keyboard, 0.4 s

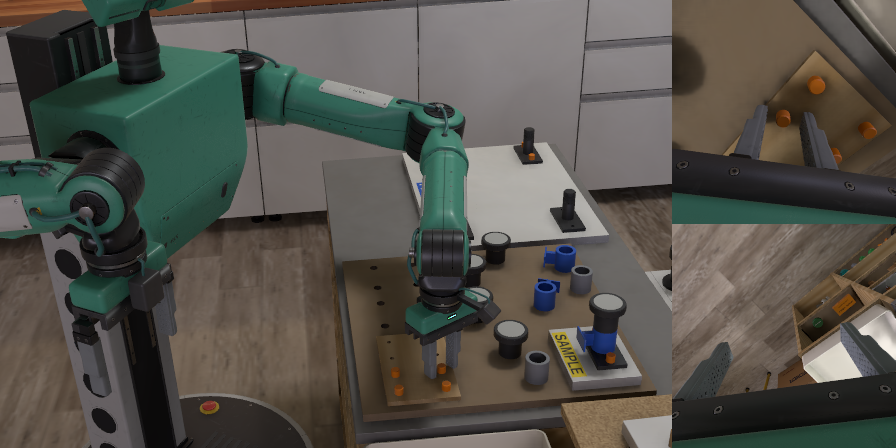R -262 612 829, 0 100 0, 46 0 89, 110. L 122 905 1160, -1 100 -1, -83 -1 -56, 34. Base. Camera 942, -3 48 88, 100 5 0

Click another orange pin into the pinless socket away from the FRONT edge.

L> f1 x34
